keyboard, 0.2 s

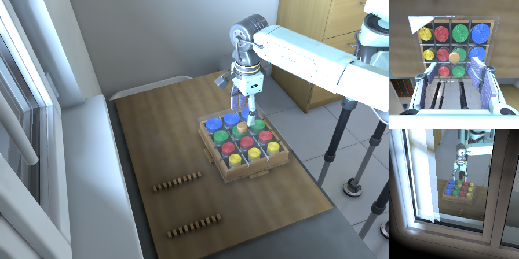R 99 624 692, -1 100 0, -33 0 94, 70. Base. Camera 781, -5 70 71, 100 7 0

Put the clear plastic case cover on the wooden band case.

> d19 r31 w4 x1
